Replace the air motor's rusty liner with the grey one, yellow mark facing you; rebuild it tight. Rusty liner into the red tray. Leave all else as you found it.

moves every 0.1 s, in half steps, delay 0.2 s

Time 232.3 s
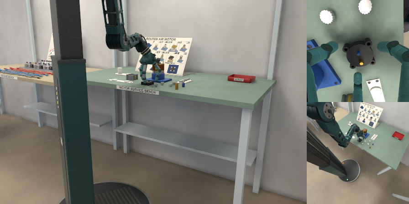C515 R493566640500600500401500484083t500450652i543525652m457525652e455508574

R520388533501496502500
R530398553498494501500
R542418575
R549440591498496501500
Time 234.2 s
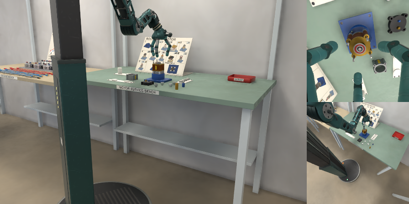C515 R510533671500600500403500477084t500450652i543525652m457525652e470492607

R500514500
R499532498500498500500
R499558498
R499574498
R499566498
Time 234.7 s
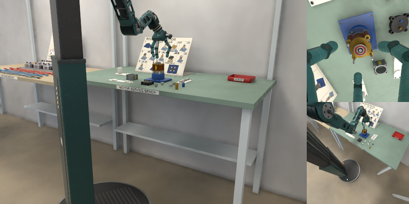C515 R510537671500600500403500477084t500450652i543525652m457525652e469492607

R500542500t500503500i498499500m502499500
R501520502t500508500i493496500m507496500
Rt500512500i490494500m510494500
R500502500t500512500i490494500m510494500
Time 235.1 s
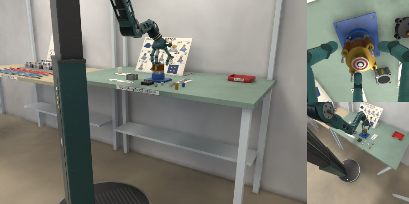C515 R510549671500600500403500476083t500450652i543525652m457525652e469494605

R500500500t500512500i490494500m510494500
Rt500502500i498499500m503499500
Rt500508497i490494497m510494497
Rt500515495i483490494m518490493
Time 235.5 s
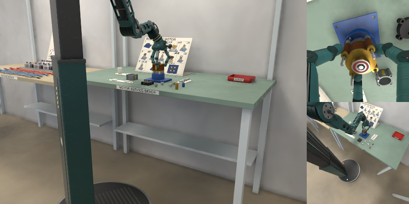C515 R510550671500600500403500476062t500461653i534520652m466520652e469494605

Rt500518494i481489493m519489492
Rt500520494i481489493m520488493
Rm519489493
Rt500519495i482489494
Ri482488494
hold
R502498499i482488493m518488493
Ri482488493m518488493
Ri482488493m518488493
Ri482488493m518487493
Ri483488493m518487493
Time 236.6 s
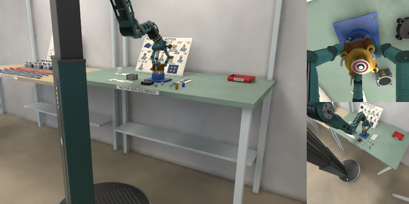C515 R510550671500600500403500476058t500461652i532518652m469518652e469494605

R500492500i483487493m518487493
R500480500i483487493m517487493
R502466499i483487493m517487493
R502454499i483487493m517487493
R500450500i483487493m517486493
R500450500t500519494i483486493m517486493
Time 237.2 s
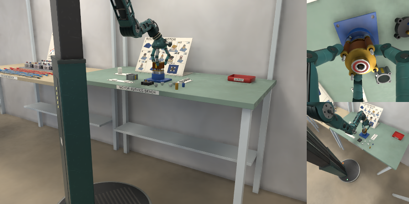C515 R510546671500600500403500476058t500461652i532518652m469518652e469494605

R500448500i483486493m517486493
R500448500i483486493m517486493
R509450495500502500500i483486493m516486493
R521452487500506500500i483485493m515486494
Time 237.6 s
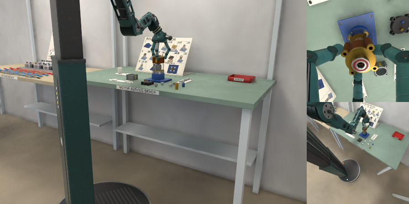C515 R510537671500600500403500476058t500461652i532518652m469518652e469493606

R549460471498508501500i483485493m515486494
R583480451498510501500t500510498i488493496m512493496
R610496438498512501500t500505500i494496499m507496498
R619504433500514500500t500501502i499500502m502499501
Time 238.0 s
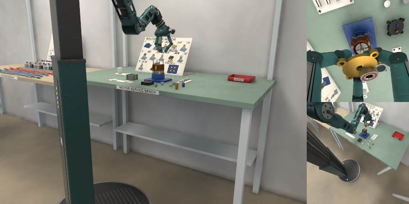C515 R515528669500600500402500479023t500478647i516509646m484509647e472491607

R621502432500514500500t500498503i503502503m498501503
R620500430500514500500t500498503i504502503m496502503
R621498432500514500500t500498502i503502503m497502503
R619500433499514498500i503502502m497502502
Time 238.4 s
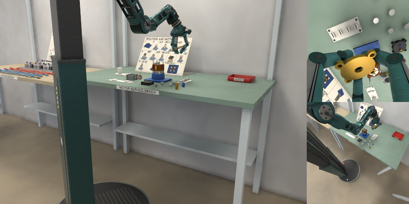C515 R538528656499600500401499488016t500481649i514508648m487507647e483490603

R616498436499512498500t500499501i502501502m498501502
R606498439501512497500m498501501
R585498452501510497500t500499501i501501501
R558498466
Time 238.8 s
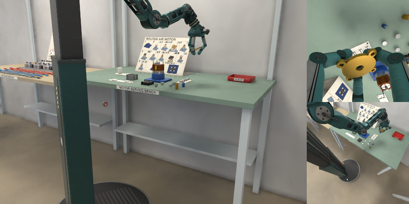C515 R565528641499600500400499499024t500479651i518510651m483510651e497484599

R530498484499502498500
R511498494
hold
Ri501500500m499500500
